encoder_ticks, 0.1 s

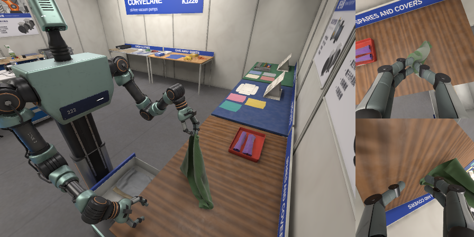R joints 1 -2 87 38 -73 -117, 491 -84 952, 28 61 -74, -42 77 48, 40, tips 0 -29 146, 12 28 147, -12 28 147. L joints 16 15 120 16 -107 82, 540 288 1192, 47 0 -88, -24 -96 -13, 0, tips 0 7 147, 12 -9 147, -12 -9 148. Torso joints 934. Base. Camera 852 -301 1716, -48 69 -55, 82 57 -2
2064,2029,3041,2481,1222,721,40,0,-29,146,12,28,147,-12,28,147,2235,2224,3416,2228,829,2981,0,0,7,147,12,-9,147,-12,-9,148,934,0,0,2048

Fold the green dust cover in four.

2064,2029,3042,2481,1222,721,40,0,-29,146,12,28,147,-12,28,147,2235,2224,3416,2228,829,2981,0,0,-23,129,12,14,136,-12,15,136,934,0,0,2048
